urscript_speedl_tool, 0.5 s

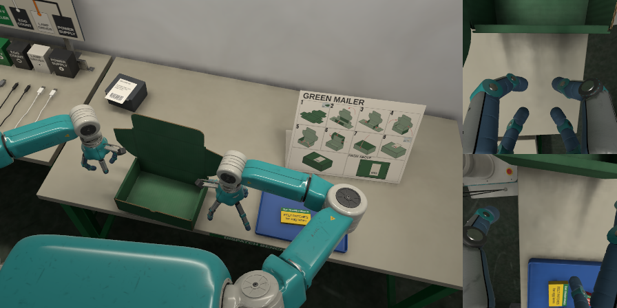R 53 1013 512, 0 100 -1, 80 0 60, 118, tips 0 -66 124, 96 0 109, 0 66 124, -96 0 108. L -351 1010 646, 0 100 0, 50 0 -87, 43, tips 0 28 123, 28 0 123, 0 -29 124, -28 0 123. Base. Camera 1983, 5 82 57, 100 -6 0

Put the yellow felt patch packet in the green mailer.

speedl(in_tool([-0.108, 0.164, 0.040, 0.00, 0.01, -0.70]), a=5) # right
rq_move(83) # right
set_thumb([0.000, 0.017, -0.001]) # right
set_index([0.000, 0.000, 0.000]) # right
set_middle([0.000, -0.032, 0.000]) # right
set_ring([0.000, 0.000, 0.000]) # right
speedl(in_tool([0.000, 0.000, 0.000, 0.00, 0.00, 0.00]), a=5) # left
rq_move(168) # left
set_thumb([0.000, 0.000, 0.000]) # left
set_index([0.000, 0.000, 0.000]) # left
set_middle([0.000, 0.000, 0.000]) # left
set_ring([0.000, 0.000, 0.000]) # left
set_base([0.000, 0.000, 0.000])
